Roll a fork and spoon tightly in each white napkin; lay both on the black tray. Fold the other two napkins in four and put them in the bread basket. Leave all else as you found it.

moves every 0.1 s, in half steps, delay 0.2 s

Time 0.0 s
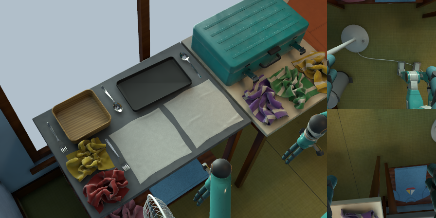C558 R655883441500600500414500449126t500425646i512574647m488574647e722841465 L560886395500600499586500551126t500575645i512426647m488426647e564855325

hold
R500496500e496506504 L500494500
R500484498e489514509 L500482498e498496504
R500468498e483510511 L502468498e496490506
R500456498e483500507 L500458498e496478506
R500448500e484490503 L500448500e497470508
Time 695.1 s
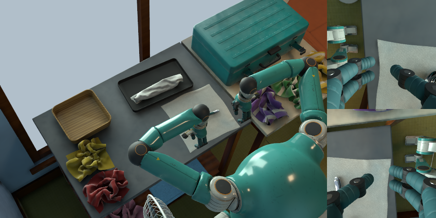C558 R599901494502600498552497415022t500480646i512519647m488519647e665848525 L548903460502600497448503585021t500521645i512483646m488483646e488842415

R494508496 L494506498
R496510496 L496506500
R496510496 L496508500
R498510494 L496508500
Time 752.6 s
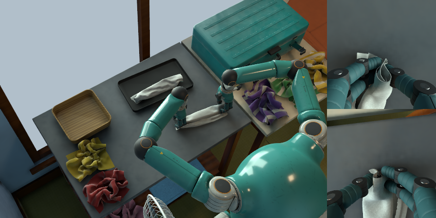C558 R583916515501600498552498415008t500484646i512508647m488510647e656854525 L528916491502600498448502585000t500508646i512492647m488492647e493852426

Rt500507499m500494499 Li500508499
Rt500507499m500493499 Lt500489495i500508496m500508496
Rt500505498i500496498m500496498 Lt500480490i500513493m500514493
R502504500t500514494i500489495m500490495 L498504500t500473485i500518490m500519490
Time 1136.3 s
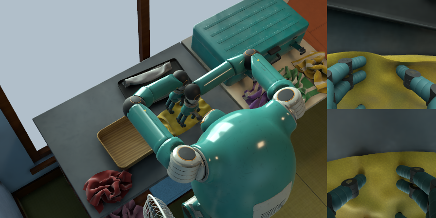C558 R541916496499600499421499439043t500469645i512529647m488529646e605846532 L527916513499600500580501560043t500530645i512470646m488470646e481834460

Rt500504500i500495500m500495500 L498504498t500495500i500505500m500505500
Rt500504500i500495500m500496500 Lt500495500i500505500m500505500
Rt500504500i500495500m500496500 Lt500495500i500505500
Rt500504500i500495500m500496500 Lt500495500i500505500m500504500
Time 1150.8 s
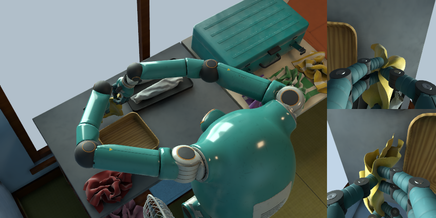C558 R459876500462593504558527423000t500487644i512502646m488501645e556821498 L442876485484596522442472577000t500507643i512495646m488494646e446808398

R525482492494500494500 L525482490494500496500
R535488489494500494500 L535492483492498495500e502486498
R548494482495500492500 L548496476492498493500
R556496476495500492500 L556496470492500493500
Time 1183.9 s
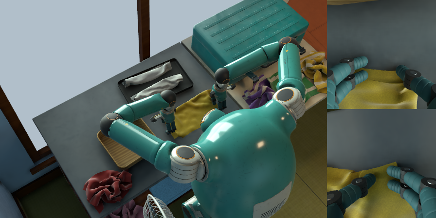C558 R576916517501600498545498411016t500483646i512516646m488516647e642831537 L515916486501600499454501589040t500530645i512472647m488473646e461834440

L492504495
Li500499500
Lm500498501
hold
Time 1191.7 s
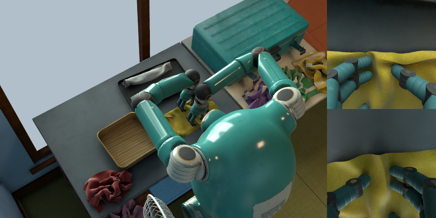C558 R552916496499600499416499446026t500476645i512519646m488519647e615845534 L541916514499600500585501553026t500522645i512479646m488480646e489835465

Rt500505500i500495500m500494500 Lt500496500i500504500m500504500
Rt500505500i500495500m500494500 Lt500496500i500504500m500504500
Rt500505500i500495500m500494500 Lt500496500i500504500m500504500
R500506500t500505500i500495500m500494500 Li500504500m500504500
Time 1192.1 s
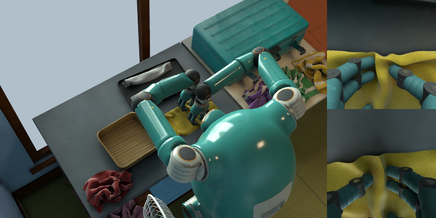C558 R552916496499600500416499446016t500480646i512513647m488513647e615845534 L541916514499600500585501553018t500518645i512483646m488483646e489835465

Rt500501500i500495500m500493499 Lt500496500i500504500m500504500
R500506500t500499500i500494500m500493499 Li500504500m500504500
Ri500494500m500492499 Lt500496500i500505500m500505500
Ri500493499m500492499 Lt500496500
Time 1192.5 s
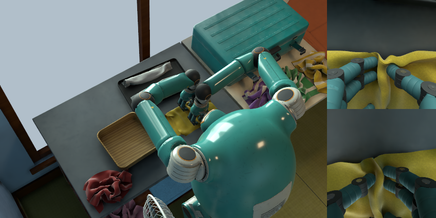C558 R552916496498600499416498446010t500483646i512510647m488509648e615845535 L541916514499600499585501553011t500515645i512487646m488487646e489835465

Rt500501500i500493499 Lt500496500i500505500m500505500
Rt500508498i500494497m500493497 L498506500t500501500i500505500m500505500
Rt500518493i500487493m500486493 Lt500501500i500505500m500506500
Rt500528487i500480489m500479488 L498506500i500505500m500506500
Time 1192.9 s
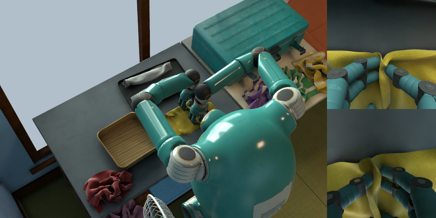C558 R551916496498600499416498446009t500480646i512506648m488505648e615845534 L541916514499600499585501553006t500513646i512490647m488490647e489835465

Rt500528486i500482490m500478487 Li500506500m500506500
Rm500479488 Li500506500m500507500
L500504500t500494498i500504498m500505498
Rt500522489 Lt500483493i500511494m500512494
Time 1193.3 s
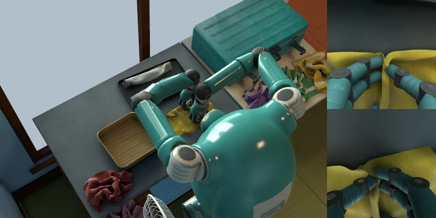C558 R552916496498600499416498446000t500487644i512499644m488501646e615845535 L541916514499600499585501553004t500515646i512494647m488494647e489835465

Lt500473487i500518490m500519489
Lt500473485i500519489m500520488
L498506502
R500508500 L498506502m500519489
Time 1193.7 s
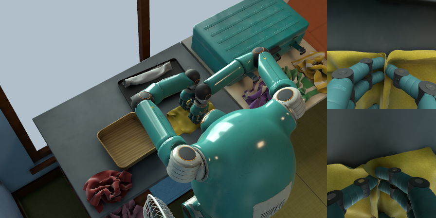C558 R552916496498600499416498446000t500487644i512499644m488501646e615845535 L541916514499600499585501553000t500513645i512497646m488497646e489835465

hold
hold
R500506500
L498506500
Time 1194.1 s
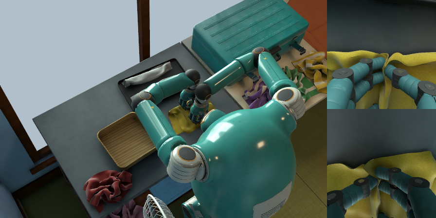C558 R552916496498600499416498446000t500487644i512499644m488501646e615845534 L541916514499600499585501553000t500512645i512498646m488499645e489835465

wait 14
R502498500502502500500 L498496500500502500500
R502486500504504502500 L498482500500502502500
R502472500504504504500 L498468502500502502500t500476487
R502462498506502504500 L500460500
R500458496 L500458500500502500500
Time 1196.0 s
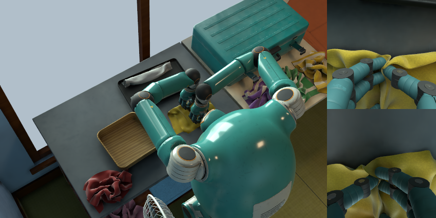C558 R552914496497600501415498448000t500488644i512499644m488501646e615845535 L540914514498600499585502553000t500511644i512498645m488500645e489834465

R498456498504500502500 L498456500
R498456500504500502500 L498458498
R500458498504500502500 L498458498
R500458498504500502500 L500458498
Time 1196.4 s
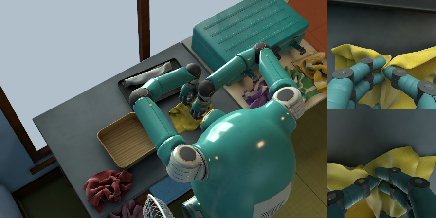C558 R552904496495600504415498448000t500488644i512499644m488501646e615840536 L540904514498600499586502552000t500510644i512498645m488499645e487828466

R498460498504500500500 L498458498
R496460498504496500500 L496460498498496500500
R494460496502492500500 L494462498498492500500
R494460498502492500500 L490462495500490500500
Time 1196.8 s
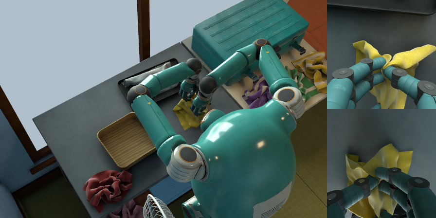C558 R551895496493599508415498448000t500488644i512499644m488501646e614835537 L540895513498600499585502552000t500510644i512498645m488499645e486823465

R492462497502492502500 L488462493500490500500
R492462495502490502500 L485462491500492500500
R490462495502490500500 L483462491500492500500
R488462493502490500500 L481462490500490500500
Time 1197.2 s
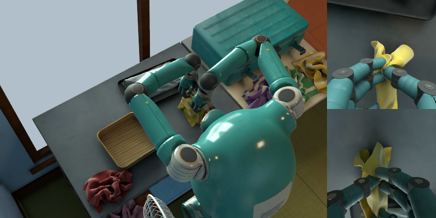C558 R550887495492599509418498442000t500488644i512499644m488501646e612829538 L537886512498600499582502558000t500510644i512498645m488499645e483818464

R487464493500492500500 L481464490500490500500
R488470495500494502500 L483470491498492500500
R492480497502494500500 L487480493
R498490498 L492490497500498500500
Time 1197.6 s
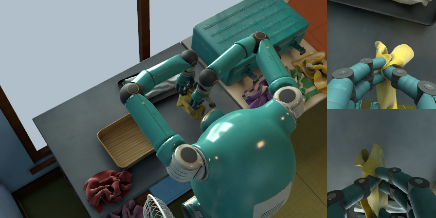C558 R547879494491599509422498437000t500488644i512499644m488501646e609824538 L533878510498600499578502563000t500510644i512498645m488500645e479813461

hold
R500500500
hold
hold
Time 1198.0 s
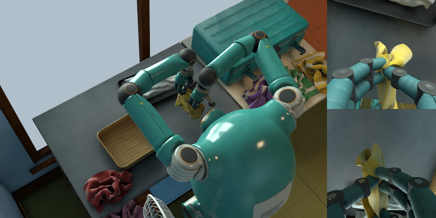C558 R547877494490599510424499435000t500488644i512499644m488501646e607823537 L532876510498600499577502564000t500510644i512498645m488500645e478811460

hold
hold
hold
hold
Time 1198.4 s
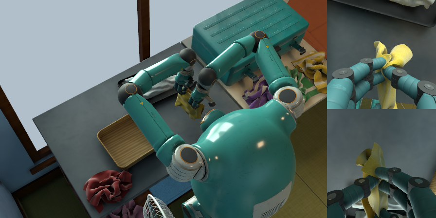C558 R547877494490599510424499435000t500488644i512499644m488501646e607823537 L532876510498600499577502564000t500510644i512498645m488500645e478811460

hold
hold
hold
hold
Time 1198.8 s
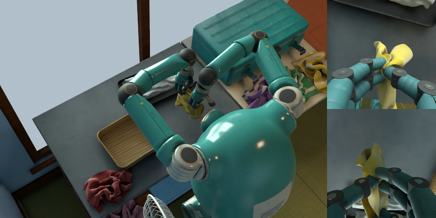C558 R547877494490599510424499436000t500488644i512499644m488501646e607823537 L532876510498600499577502564000t500510644i512498645m488500645e478811460

hold
hold
hold
hold
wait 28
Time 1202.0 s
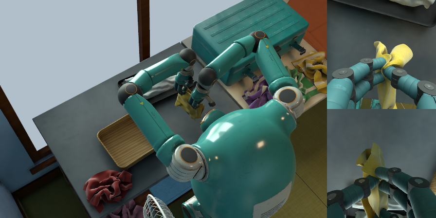C558 R547877494490599510424499436000t500488644i512499644m488501646e607823537 L532876510498600499577502564000t500510644i512498645m488500645e478811460

hold
hold
hold
hold
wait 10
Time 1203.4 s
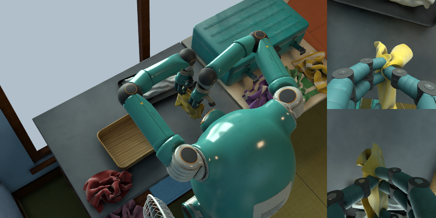C558 R547877494490599510424499436000t500488644i512499644m488501646e607823537 L532876510498600499577502564000t500510644i512498645m488500645e478812460

hold
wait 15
R490496497500494502500 L487496493500494500500
R480492494500488502500 L473492488500488500500
R471488492500484500500 L459488483500484500500
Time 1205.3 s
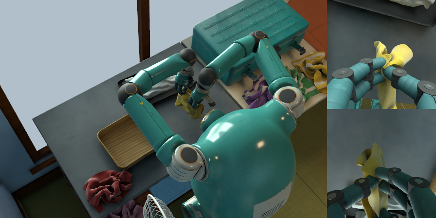C558 R546877494490599510424499435000t500488644i512499644m488501646e607823537 L532876509498600499576502564000t500510644i512498645m488500645e478812460

R465486489500480498500 L454486478500480498500
R463484491500478500500 L450486476500478498500
R463484491500478500500 L452486478500478500500
R463484491500480500500 L453486480500478500500
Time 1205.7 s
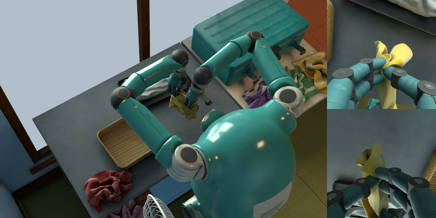C558 R540874492489599508433499426000t500488644i512499644m488501646e603821536 L523874505499600499567501574000t500510644i512498645m488500645e472810454

R465486491502480500500 L454486478500478500500
R462488493502478502500 L452488478500478500500
R462490493500478500500 L453488480500480500500
R462490493500480500500 L455490480500480500500
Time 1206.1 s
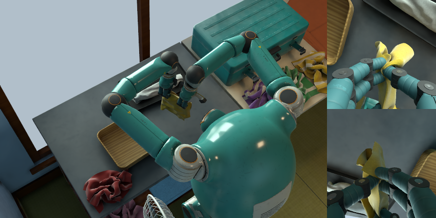C558 R532871490488599507445499416000t500488644i512499644m488501646e596819534 L513871501499600499554501584000t500510644i512498645m488500645e464808446

R462490495502480500500 L455492480502478500500
R464494495500478500500 L455494480502478500500
R464496495500478500500 L455496480500478500500
R464496497502478502500 L457498483500478500500
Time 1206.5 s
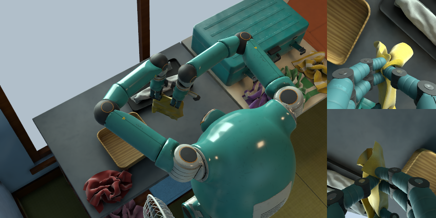C558 R523869489488599505459500409000t500488644i512499644m488501646e590818531 L503869496500600500540500592000t500510644i512498645m488500645e459807438

R462498495504478502500 L459500483502478500500
R464500495504478502500 L459500481504476500500e483490461
R464500497504476504500 L459500481504476500500
R462500499504476504500 L459498481504476500500
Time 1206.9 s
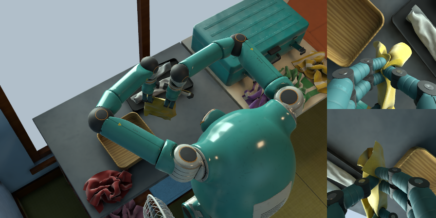C558 R515868488486599504475501403000t500488644i512499644m488501646e585818528 L494868493500600501525499597000t500510644i512498645m488500645e454806430

R462500497504476504500 L461500481504476500500
R462500497504476504500 L461500481504476500500
R464500497504476504500 L461500481504476500500
R464500499504476504500 L463500481504476500500
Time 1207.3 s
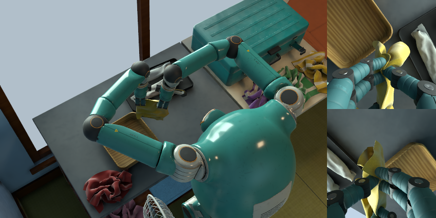C558 R507868488483598504493503400000t500488644i512499644m488501646e580817525 L486868488499600504507496600000t500510644i512498645m488500645e451805421

R462500501504476502500 L463500481504476502500
R462500501504476502500 L463502481504476502500
R462498499504476504500 L463500481504476500500
R462500501504476504500 L463500483504476500500
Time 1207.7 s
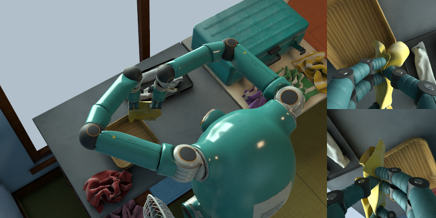C558 R499869488481598503511505401000t500488644i512499644m488501646e575817522 L478868485497600507489493599000t500510644i512498645m488500645e449804413

R464500503504476504500e483492485 L465500485504476500500m500516491
R462500503504476504500 L465500485504476500500
R461500505504476504500 L465500485504476500500
R461500505504476504500 L465500485504476500500
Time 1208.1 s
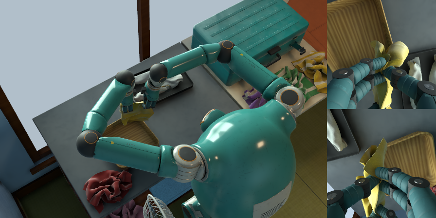C558 R491868488478598502529508404000t500488644i512499644m488501646e571817518 L470868481496599509471490595000t500510644i512498645m488500645e448804406

R461498507504476504500 L467500487504476502500
R461500507504476504500 L467500487504476502500
R463500509504476504500 L467500489504476500500
R463500509506478504500 L467500491504476500500
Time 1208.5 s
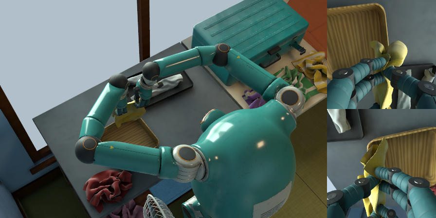C558 R482868489476597500545511411000t500488644i512499644m488501646e567816514 L463868478493599511455487588000t500510644i512498645m488501645e447804400

R461500513506478504500 L466500493504478500500
R456500519506484506500 L462502499506486502500
R452502522505494508500 L457502509508494507500
R450506528507498511500 L450506522507498509500e500500504
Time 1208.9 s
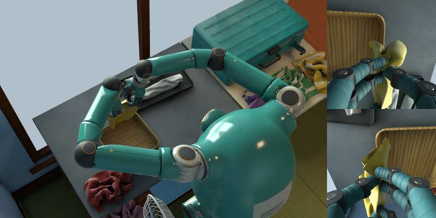C558 R474868492473596498559515421000t500488644i512499644m488501646e562817508 L455868477491599513441484579000t500510644i512498645m488501645e447803396

R449508532507500513500 L446508530508498507500e499502510
R458510529507500513500 L454510529510500507500
R470512522507500511500 L466514523510500507500
R485520513 L483522513506500506500
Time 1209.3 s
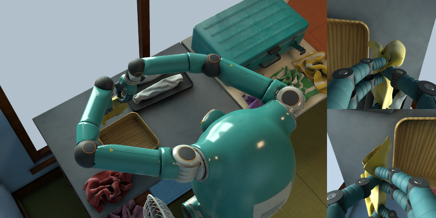C558 R463870497466594502559523423000t500488644i512499644m488501646e557818501 L445870482486597519441477577000t500510644i512498645m488501645e447804396

R495530508502502504500 L494532506
R500546506 L498546502502500502500
R502556504502502502500 L498556502
R500552502 L498554500
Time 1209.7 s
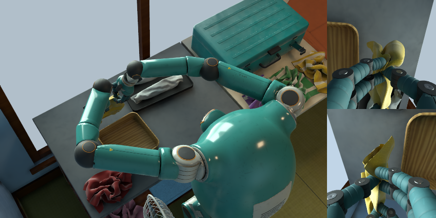C558 R460874499463593504559527424000t500488644i512499644m488501646e556820498 L442874484483596522441472576000t500510644i512498645m488500645e447806397

R502538502 L500542500502500502500
R502522502 L500522500
hold
hold
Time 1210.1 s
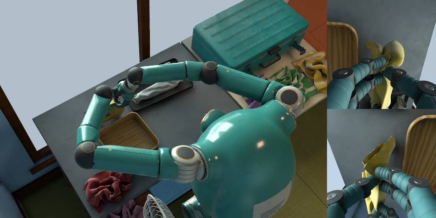C558 R459885500462592505558528424000t500488644i512499644m488501646e556826498 L441885485482596523442471576000t500510644i512498645m488500645e446811398

hold
hold
hold
hold
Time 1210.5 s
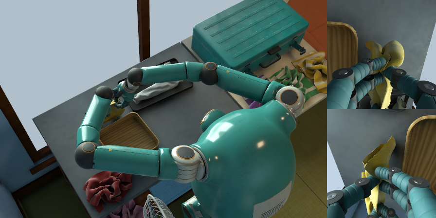C558 R459885500462592505558528424000t500488644i512499644m488501646e556827498 L441885485482596523442471576000t500510644i512498645m488500645e446811398

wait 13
R502500500 L500502498
R506500496 L505502492498502498500
R513502491498502496500 L509504485496502498500
R519502483496502494500 L516504479494500496500
R522504476497502492500e504492506 L518506473492500495500
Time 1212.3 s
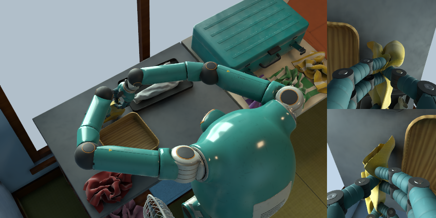C558 R460885499462592505558528424000t500488644i512499644m488501646e556827498 L442885484483596523442472576000t500510644i512498645m488500645e446811398

R522506478497502492500 L518506473492502495500
R522504478497502492500 L518508471492502495500
R524508476497502492500 L520510471492500495500
R522508476497502492500 L518510471492500495500
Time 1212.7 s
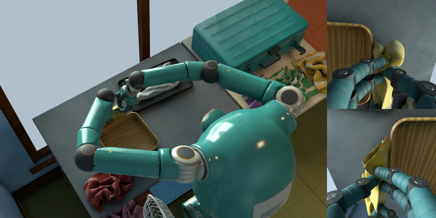C558 R464886494467594503559523423000t500488644i512499644m488501646e557826499 L446886478486597519441477578000t500510644i512498645m488500645e446810396

R522508476497502492500 L518510471494500496500
R522510476497502492500 L520512471494500496500
R522512476499502492500 L520514471494500496500
R522512476496502494500 L518514473494500496500
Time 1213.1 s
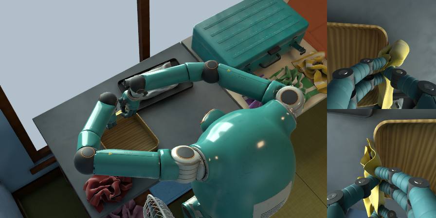C558 R468888488472596501560518422000t500488644i512499644m488501646e557827500 L450888473489598515441482579000t500510644i512498645m488500645e446810393

R522514476496502494500 L518514473494500498500
R520514477496502494500 L518516473494500498500
R520516475498500494500 L518518473494500496500
R520516477498500494500 L518518473494500496500e500496494
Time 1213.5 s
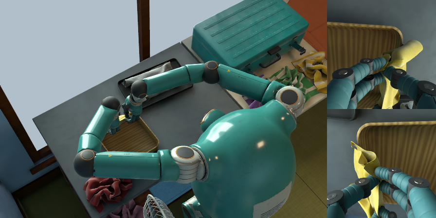C558 R472891482477597500560514421000t500488644i512499644m488501646e558828500 L454891467492599511440486579000t500510644i512498645m488501645e446810391

R520518477496502494500 L516518475
R520520479496502494500 L516518477496500498500
R520520479 L516522475494500498500
R520522479498500496500 L516524475494500496500
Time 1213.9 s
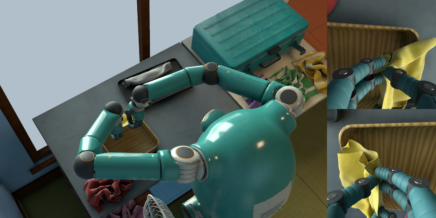C558 R476894477481598498560510421000t500488644i512499644m488501646e558830500 L458894462494599508440490579000t500510644i512498645m488501645e446810389

R517522481496502494500 L516524477
R517522481496502494500 L516524477496500498500
R517524481498502496500e502506496 L516524477496500498500
R518524479500500496500e502506496 L514524479
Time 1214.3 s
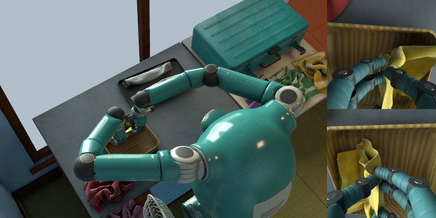C558 R479899473484599496560507421000t500488644i512499644m488501646e558833500 L461899457496600506440493579000t500510644i512498645m488501645e446811387

R517524481500500496500 L514526479498502498500
R519528481500502496500 L516530477
R517524483500502496500 L514526479498500500500
R516526481 L514526481
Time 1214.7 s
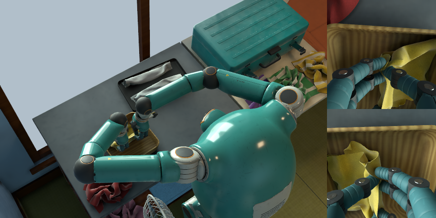C558 R483904468487599496561505421000t500488644i512499644m488501646e558835499 L465904453498600504440496580000t500510644i512498645m488501645e446813386

R515526483500502496500 L514528481498500500500
R515526485502500496500 L514528481
R513522487502500496500 L509522485
R511516491 L507518488
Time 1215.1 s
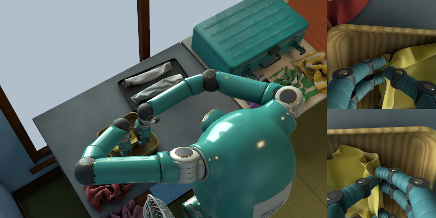C558 R486909464489599497560504420000t500488644i512499644m488501646e558838497 L468910449498600503440496580000t500510644i512498645m488501645e446815385

R506510496500502498500
hold
L500502498
hold
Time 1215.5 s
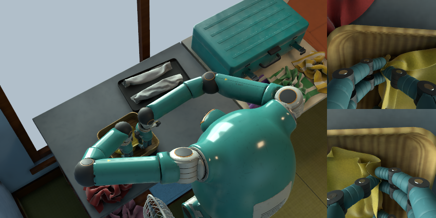C558 R487912462490599497561504421000t500488644i512499644m488501646e558840496 L469912447498600503440496580000t500510644i512498645m488501645e446816385

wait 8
L500500498498500498500
R502500502498500498500t500517491i500489494m500486492 L500500498496500498500t500481490i500514492m500512493
R502500504496500496500t500507497i500502499m500499497 L498500500494500498500t500493496i500501497m500499498
R504500504496502496500t500497501i500514502m500512500 L498500500494500496500t500504501i500489501m500487501
R504498502496502496500t500495502i500517503m500515501 L500500500494500496500t500508502i500486502m500484502
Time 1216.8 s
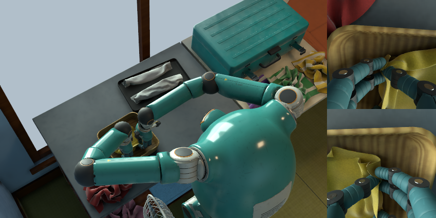C558 R487912462491600497561503421000t500488644i512499644m488501646e558840496 L469912447499600502440498580000t500510644i512498645m488501645e446816385

R502498500496502496500t500493503i500517503m500515502 L502498500496500496500t500509502i500486502m500484502
R500502498496500496500t500494502i500509501m500509501 L502498500496500496500i500492500m500491501
R498498500496500496500i500503500m500503500 L500498500496500498500t500502500i500497500m500497500
R500498500496500496500t500499500i500499500 L500498502496500498500
